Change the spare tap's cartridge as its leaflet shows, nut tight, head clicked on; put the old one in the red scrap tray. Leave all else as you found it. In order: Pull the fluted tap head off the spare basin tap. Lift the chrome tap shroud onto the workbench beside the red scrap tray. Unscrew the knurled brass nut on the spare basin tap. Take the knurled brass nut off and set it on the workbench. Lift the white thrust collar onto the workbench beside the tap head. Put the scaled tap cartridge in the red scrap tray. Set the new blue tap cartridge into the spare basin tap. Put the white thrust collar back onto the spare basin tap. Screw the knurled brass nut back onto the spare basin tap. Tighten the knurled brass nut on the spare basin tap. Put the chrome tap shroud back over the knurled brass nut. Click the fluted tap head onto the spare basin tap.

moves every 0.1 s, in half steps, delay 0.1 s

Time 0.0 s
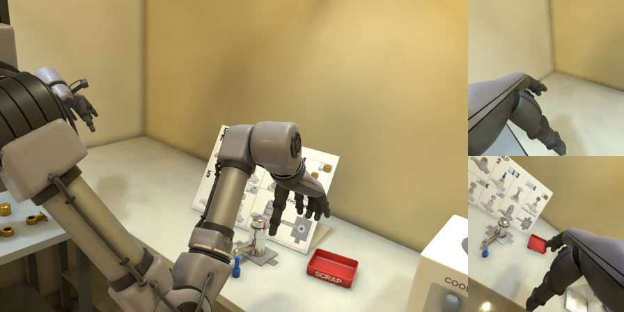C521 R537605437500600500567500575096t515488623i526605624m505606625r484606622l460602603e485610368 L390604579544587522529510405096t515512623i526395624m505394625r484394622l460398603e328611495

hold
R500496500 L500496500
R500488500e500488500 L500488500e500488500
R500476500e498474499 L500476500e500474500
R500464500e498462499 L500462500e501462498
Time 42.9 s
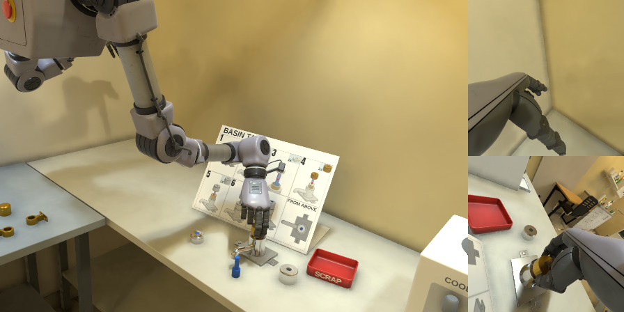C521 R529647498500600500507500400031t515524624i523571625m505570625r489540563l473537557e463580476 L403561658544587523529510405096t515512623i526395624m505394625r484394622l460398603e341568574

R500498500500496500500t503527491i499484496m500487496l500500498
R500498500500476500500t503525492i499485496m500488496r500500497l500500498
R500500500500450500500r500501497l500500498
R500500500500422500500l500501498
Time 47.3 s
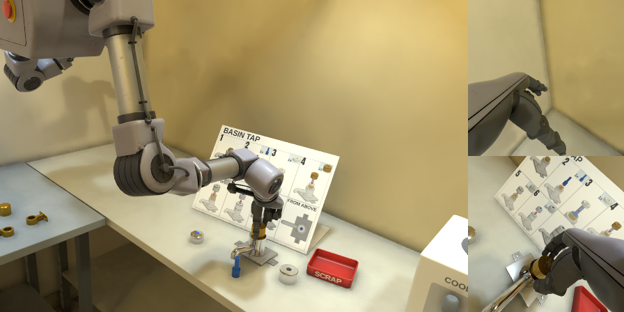C521 R529647498498600499537501593049t515515625i523578625m505579625r489540566l473538560e462578425 L403561658544587522529510405096t515512623i526395624m505394625r484394622l460398603e341568574

R499498502499612497500
R499500502499614497500
R501500503499612497500
R498500504499610497500
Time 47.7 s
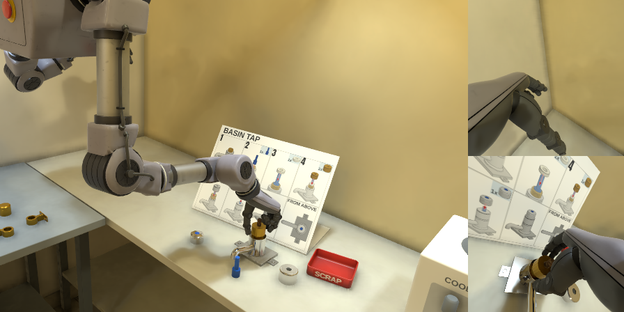C521 R529647498499600500596501529049t515515625i523578625m505579625r489540566l473538560e444583441 L403561658544587523529510405096t515512623i526395624m505394625r484394622l460398603e341568574

R501498503497612496500
R501500503496614498500t500502500i500498500m500498500
R501500503498614499500t500505500i500495500m500495500
R500498500498612499500
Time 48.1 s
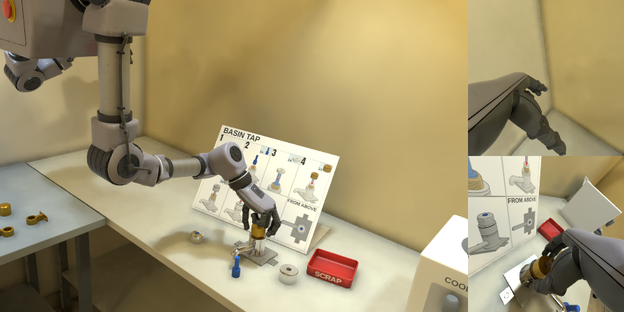C521 R529647498500600501588501452047t515515625i523577625m505577625r489540566l473538560e446584460 L403561658544587523529510405096t515512623i526395624m505394625r484394622l460398603e341568574

R500498500497614501500t500505500i500495500m500495500
R500498500497610501500t500505500i500495500m500495500
R502498501497590501500i500495500m500495500
R500498500496566503500t500505500i500500499m500500499
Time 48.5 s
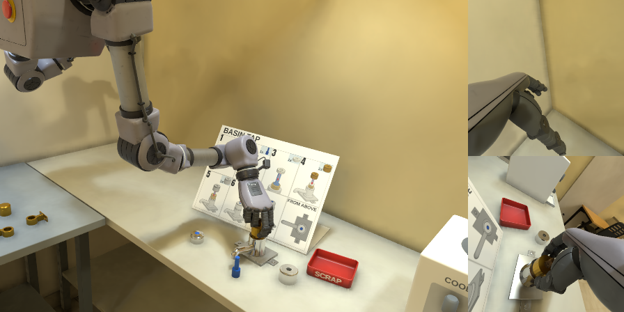C521 R529647498501600501536501407037t515521625i523573626m505572625r489540566l473538560e456582471 L403561658544587523529510405096t515512623i526395624m505394625r484394622l460398603e341568574

R497498501498536504500t501510498i500496499m500495498r500500499l500500499
Rt503525493i499489497m500489496r500500497l500500498
Rt505536486i498480495m500482494l500500497
Rt505537485i498479494m500481493r500500497
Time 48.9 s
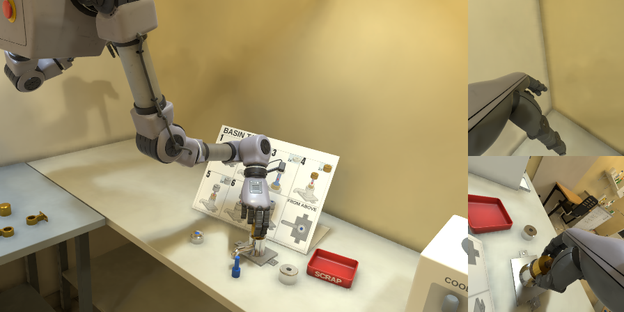C521 R529647498500600500506500400033t514524624i523572625m505571625r489540565l473538559e463580476 L403561658544587523529510405096t515512623i526395624m505394625r484394622l460398603e341568574

R500500500498496499500t505537485i498478494m500481493r500500497l500500498
R500500500500476500500m500481493l500500498
R501500498500450500500r500500497l500500498
R501500498500422500500l500500498
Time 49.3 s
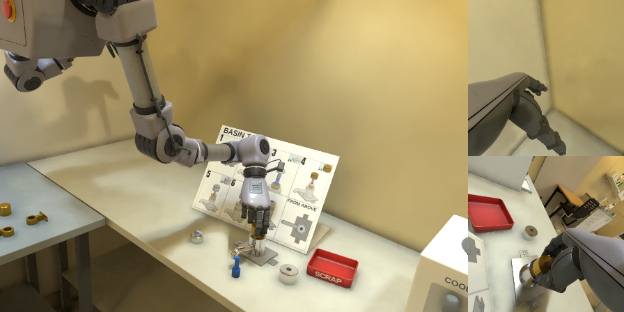C521 R529647498500600500513500401031t514525624i523571625m505570625r489540561l473538556e462580476 L403561658544587523529510405096t515512623i526395624m505394625r484394622l460398603e341568574

R500500500501402498500t505538484r500501497l500501498
R500500500501394498500
R500500500501392498500r500501498l500501498
R500500500502394501500
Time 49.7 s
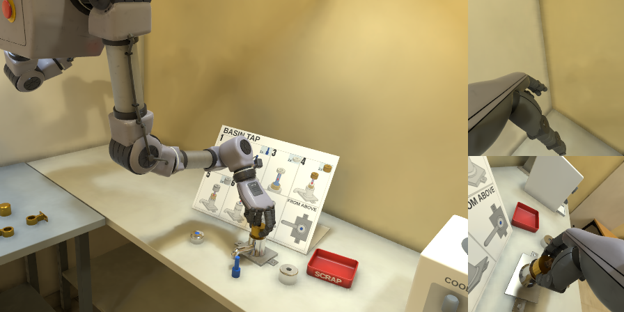C521 R528647498500600500576500435031t514525624i523571625m505570625r488541558l473539553e446584461 L403561658544587522529510405096t515512623i526395624m505394625r484394622l460398603e341568574

R500500500502394501500
R502500501503396499500r500501499l500501499
R502500501503394499500
R502500501503396499500
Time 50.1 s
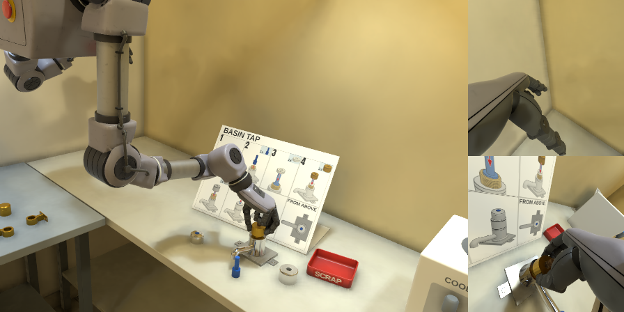C521 R528647498499600499600501497031t514524624i523571625m505570625r488542557l472539552e442584447 L403561658544587522529510405096t515512623i526395624m505394625r484394622l460398603e341568574

R502500501502396501500
R502500501502392501500
R502500501502392501500
R501500503502392501500
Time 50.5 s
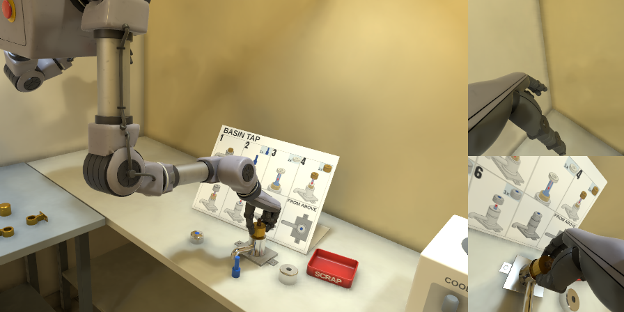C521 R529647498500600499575500566031t514524624i523571625m505570625r488542556l472540551e450581431 L403561658544587522529510405096t515512623i526395624m505394625r484394622l460398603e341568574

R501500503501394503500
R501500503502394505500
R501500503502392505500
R499500502501392503500
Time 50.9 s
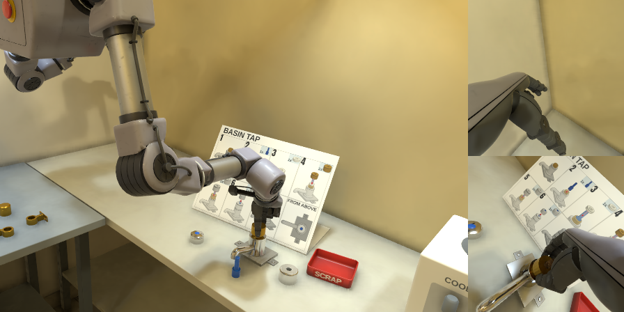C521 R529647498501600499509501600031t514524624i523570625m505569625r488542556l472540551e468576425 L403561658544587522529510405096t515512623i526395624m505394625r484394622l460398603e341568574

R499500502501394503500
R499500502500394504500
R499498502498396504500
R498498504498416504500
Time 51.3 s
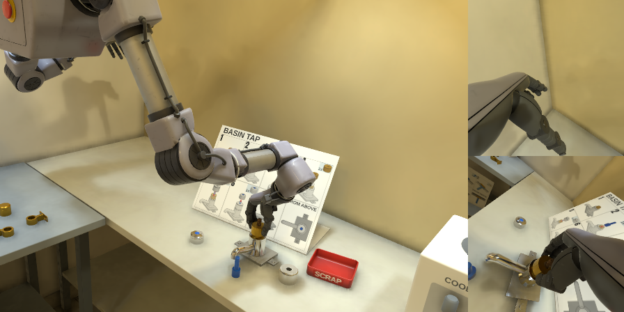C521 R529647498501600500437500577031t515524624i523571625m505569625r488542556l472540551e483575438 L403561658544587523529510405096t515512623i526395624m505394625r484394622l460398603e341568574

R496498503498436504500
R499494502499466502500
R499490502499488502500
hold
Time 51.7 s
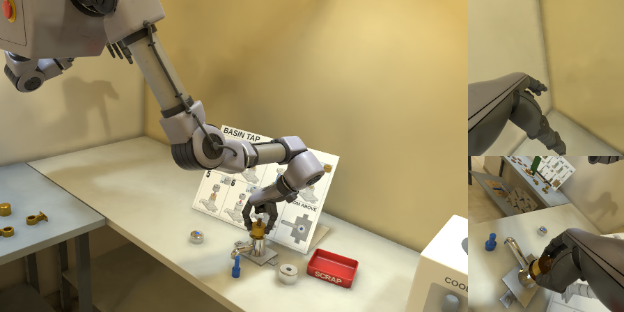C521 R529646498501600501408500540031t514524624i523571625m505570625r488542556l472540551e487574453 L403561658544587523529510405096t515512623i526395624m505394625r484394622l460398603e341568574

hold
hold
R499496502
R500486500
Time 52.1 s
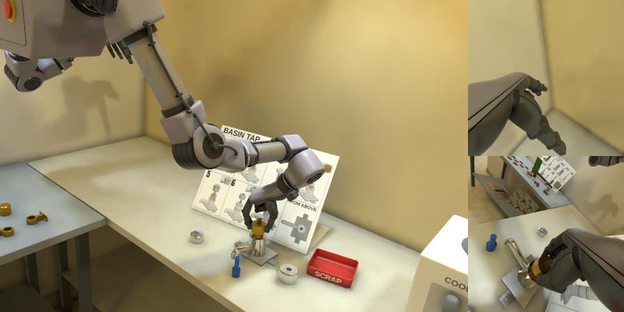C521 R529645498500600500408500540031t514524624i523571625m505569625r488542556l472540551e487574453 L403561658544587523529510405096t515512623i526395624m505394625r484394622l460398603e341568574

R501474498
R502462496
R501452498
R499448502
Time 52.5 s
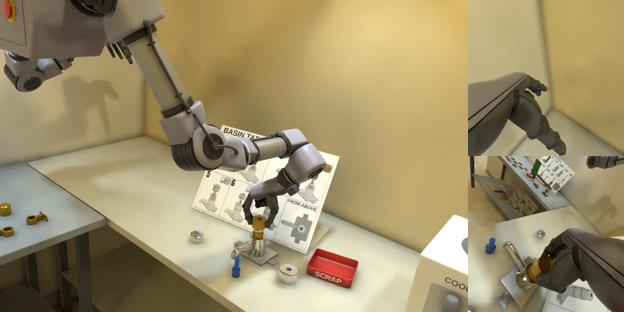C521 R529640498500600500408500540031t514524624i523571625m505570625r488542556l472540551e487574450 L403561658544587522529510405096t515512623i526395624m505394625r484394622l460398603e341568574

R496450505
R492466507500506500500
R486478511500514500500
R474490521499524502500
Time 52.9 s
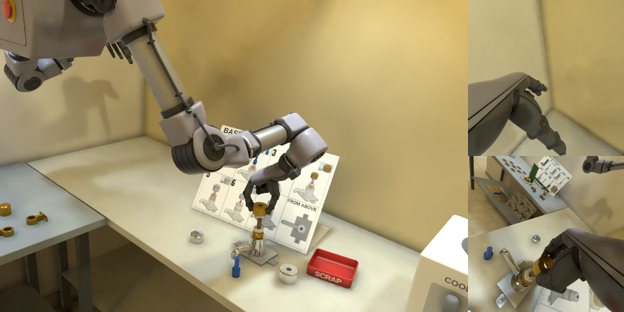C521 R528631499500600500409500541031t514524624i523571625m505570625r488542556l472540551e488573445 L403561658544587522529510405096t515512623i526395624m505394625r484394622l460398603e341568574

R467498528499530502500
R465510532500532500500
R466522530500530500500
R469530527502528501500
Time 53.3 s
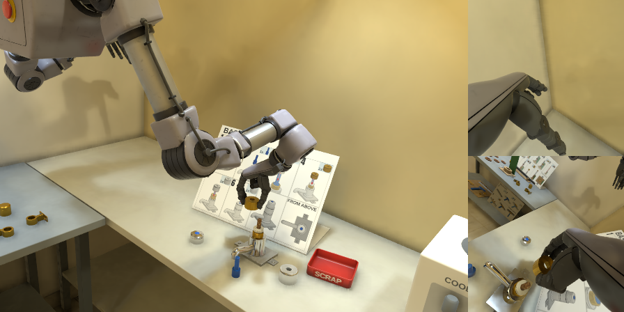C521 R522630504500600500419500558031t514524624i523571625m505570625r488542556l472540551e483575442 L403561658544587522529510405096t515512623i526395624m505394625r484394622l460398603e341568574

R468536529502530501500t506538484r500501500
R467546528500534500500
R462558533501538498500
R459568536501538498500
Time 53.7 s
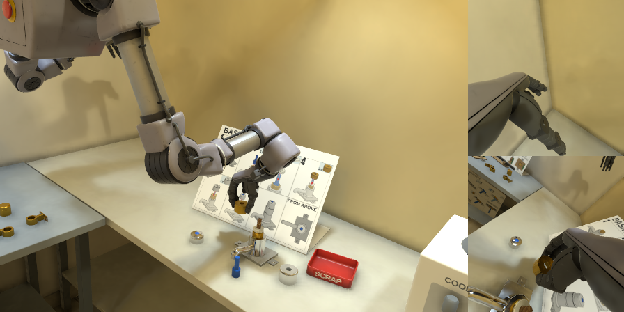C521 R515638510499600500434500575031t515524624i523571625m505570625r488543556l472540551e474579443 L403561658544587523529510405096t515512623i526395624m505394625r484394622l460398603e341568574

R456570537501538498500
R463564531501534498500
R471556524500530500500
R484552515500518500500
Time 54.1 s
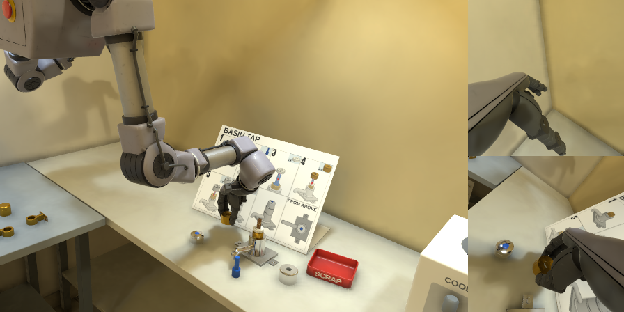C521 R507652517500600500456500590031t515524624i523571625m505570625r488543556l472540551e461583448 L403561658544587523529510405096t515512623i526395624m505394625r484394622l460398603e341568574

R491546509
R498534504
R497524501501500498500t504530490i499484496m500487496
R500514500t501510498i500494499m500495499
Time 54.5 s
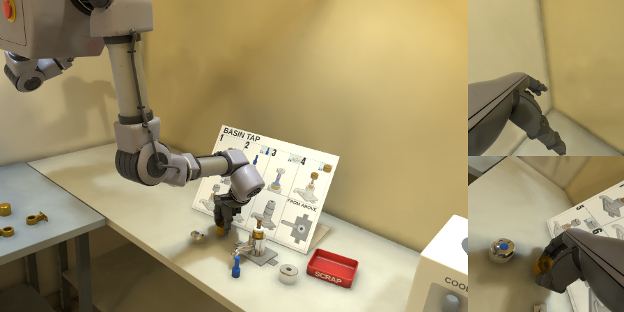C521 R505661519499600500463500593031t515524624i523571625m505570625r488543556l472540551e458584452 L403561658544587523529510405096t515512623i526395624m505394625r484394622l460398603e341568574

R500506500t500499500i500501500m500500499
Rm500500499
R500500500i500501500m500501500
Rt500500499i500501500m500501500
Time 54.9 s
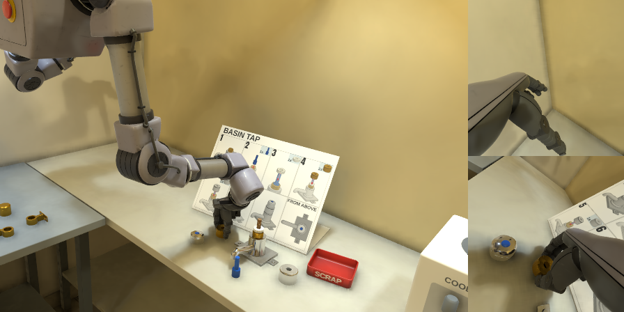C521 R505663519500600500464500593035t515521625i523572626m505571625r488543556l472540551e458584452 L403561658544587523529510405096t515512623i526395624m505394625r484394622l460398603e341568574

Rt500498500i500503500m500503500
Rt500493500i501506500m500507500r500499503l500499502
Rt500491500i501509500m500510500r500499505l500499504
Rt500492500m500509500r500499505l500499504
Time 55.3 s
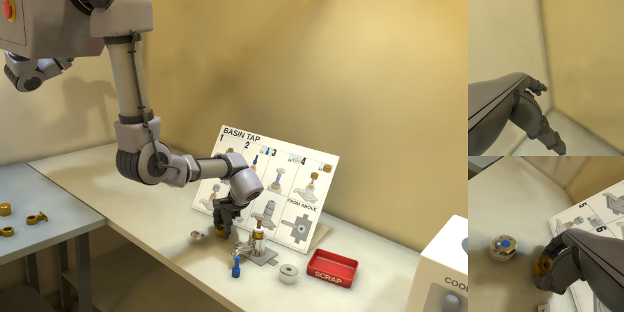C521 R504663519500600500464500593041t515519624i523576626m505575625r488543557l472540552e458584452 L403561658544587523529510405096t515512623i526395624m505394625r484394622l460398603e341568574

Rt500496500m500504500r500499505l500499505
R500498500t500499500i500500499m500499500r500499504l500499504
R500488500i500499500m500499500r500498504l500499503
R500474500i500499500
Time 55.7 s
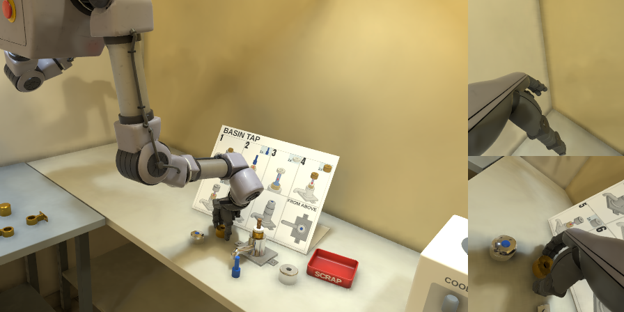C521 R504663519500600500464500593055t515512624i524582625m505582625r489541563l473538558e458584452 L403561658544587523529510405096t515512623i526395624m505394625r484394622l460398603e341568574

R501458498l500500501
R505446494500502500500t500498500i500502500m500502500
R518446484500510500500t500495500i500505500m500505500
R534452470499518502500t500492500i501508500m500508500
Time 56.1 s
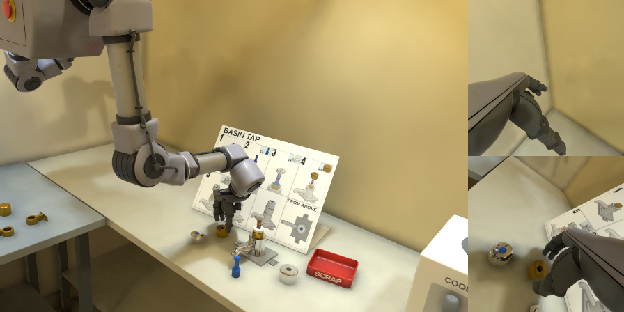C521 R505655519500600501464500593055t515512624i524582626m505582625r489540566l473538559e457584449 L403561658544587522529510405096t515512623i526395624m505394625r484394622l460398603e341568574

R553454454499528502500t500490500i501510500m500510500
R566452441500534500500t500489500i501510500m500511500
R569454438500536500500m500507500
R566456441500534500500
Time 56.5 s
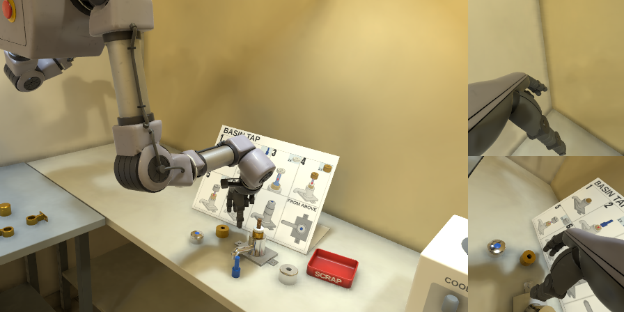C521 R515645510500600500482500598077t515501624i525593626m505593625r489540566l473538559e462581436 L403561658544587522529510405096t515512623i526395624m505394625r484394622l460398603e341568574

R553464454500528500500
R539474465500520500500
R526486479500512500500
R518490486500508500500
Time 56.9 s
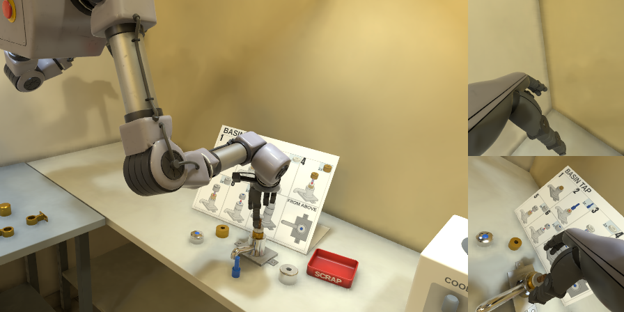C521 R526637500500600500502500600085t515497624i525596626m505596625r489540566l473538559e470575422 L403561658544587522529510405096t515512623i526395624m505394625r484394622l460398603e341568574

R509494491500506500500
R503498495
R501500498
hold
